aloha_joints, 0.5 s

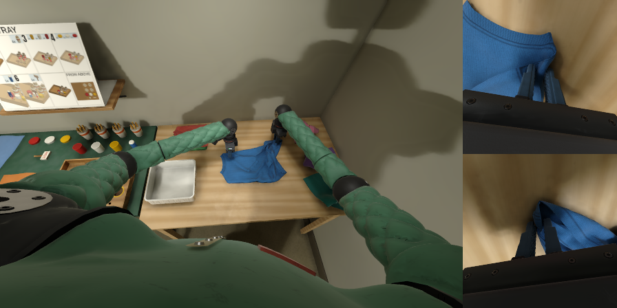R joints 41 13 -49 61 38 -89 -83, 859 -96 800, -8 -4 -100, -90 -42 9, 15. L joints 33 32 -59 88 51 -86 -25, 695 160 794, -12 -5 -99, 93 34 -13, 17. Torso joints 932. Base. Camera 135 18 1678, 53 13 -84, 23 -97 0
[0.581, 0.558, -1.029, 1.535, 0.897, -1.496, -0.436, 0.15, 0.713, 0.224, -0.857, 1.059, 0.659, -1.552, -1.442, 0.13, 0.932, 0.000, 0.000, 0.000]

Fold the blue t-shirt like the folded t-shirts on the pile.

[0.575, 0.559, -1.029, 1.538, 0.900, -1.495, -0.435, 0.08, 0.712, 0.224, -0.858, 1.061, 0.658, -1.555, -1.441, 0.08, 0.932, 0.000, 0.000, 0.000]
